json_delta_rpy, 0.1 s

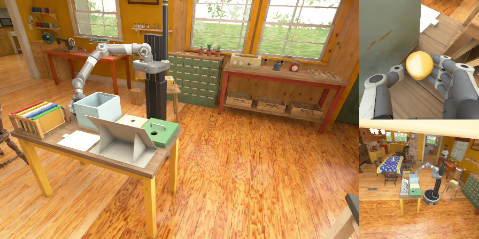R 750 -155 60, 48 52 -71, 74 -67 0, 54, tips 0 -40 176, 30 35 178, 0 38 178, -30 35 178. Base. Camera 1548 1307 844, -75 -44 -49, -53 85 4

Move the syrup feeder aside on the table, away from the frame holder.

{"arm": {"grip": 0.25, "thumb": {"thumb_x": 0.0, "thumb_y": 5.2, "thumb_z": -1.4}, "index": {"index_x": 0.0, "index_y": -3.0, "index_z": -0.5}, "middle": {"middle_x": 0.0, "middle_y": -2.6, "middle_z": -0.4}, "ring": {"ring_x": 0.0, "ring_y": -3.0, "ring_z": -0.5}}}
